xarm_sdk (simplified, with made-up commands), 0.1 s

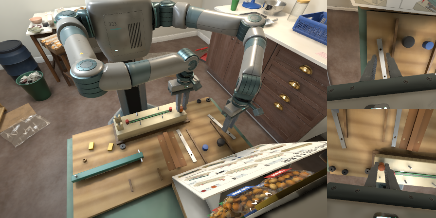R 503 149 105, 0 0 -100, -3 -100 0, 21. L 655 329 50, 0 0 -100, 21 -98 0, 31. Base. Camera 982 -131 688, -63 25 -73, 36 93 0
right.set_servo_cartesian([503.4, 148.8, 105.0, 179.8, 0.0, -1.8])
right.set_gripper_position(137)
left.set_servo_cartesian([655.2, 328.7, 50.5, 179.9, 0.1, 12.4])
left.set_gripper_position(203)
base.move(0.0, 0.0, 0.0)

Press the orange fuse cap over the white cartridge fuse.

right.set_servo_cartesian([503.6, 149.5, 107.9, 179.9, 0.0, -1.8])
right.set_gripper_position(216)
left.set_servo_cartesian([655.2, 328.8, 50.4, 179.9, 0.0, 12.4])
